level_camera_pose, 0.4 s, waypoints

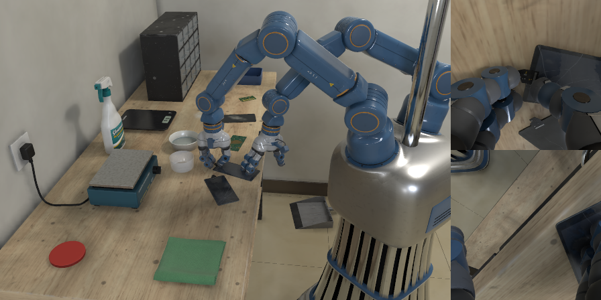R 106 776 1221, -15 99 -8, -85 -17 -51, 115, tips 0 -72 116, 15 71 117, -15 70 118. L -56 761 1228, 3 100 -2, 97 -3 -25, 8, tips 0 16 116, 15 -15 118, -15 -14 119. Camera 784, -2 51 86, 100 3 0
R526694555485599492415483449115t500500500i500500500m500500500 L486690557503600498597497475008t500500500i500500500m500500500

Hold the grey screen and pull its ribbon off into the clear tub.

R527695555488599493415486449104i501492503m500494502 L486691557503600498597497475000t500498500i500508502m500508500
